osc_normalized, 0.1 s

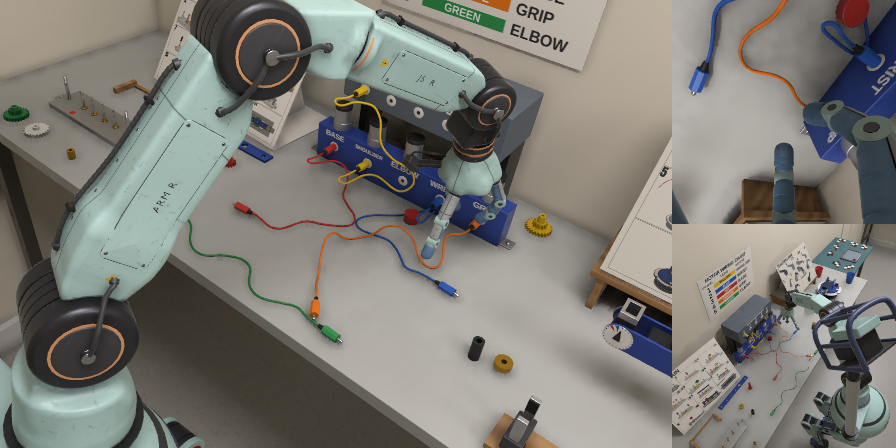R 540 -206 103, 23 0 -97, 97 1 23, 94, tips 0 -113 127, 23 13 147, -23 13 147. Base. Camera -253 -500 729, 63 44 -64, 62 -78 8

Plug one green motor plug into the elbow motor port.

[-0.046, -0.001, 0.155, 0.001, 0.008, -0.014, -0.37, 0.000, 0.000, 0.000, 0.000, 0.000, 0.000, 0.000, 0.000, 0.000, 0.000, 0.000, 0.000]
